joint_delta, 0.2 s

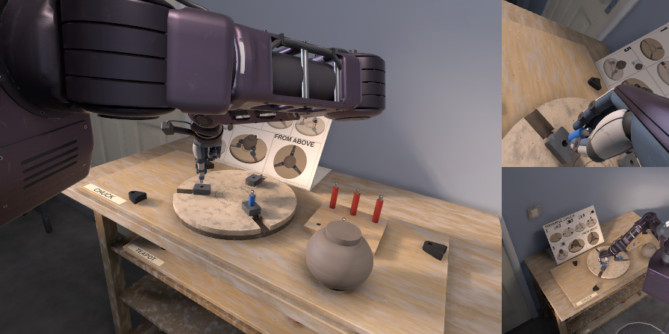R joints 81 49 -104 127 38 -62 74, 446 -85 936, -1 2 -100, 94 34 -1, 8, tips 12 28 105, 20 48 106, 5 49 105, -8 34 51, -18 34 47. Torso joints 708. Base. Camera -180 -327 1239, 90 18 -40, 21 -98 5

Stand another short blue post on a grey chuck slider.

R492499498499486494506492t500505499i499497499m500498499r500500500l500500500 B500500500
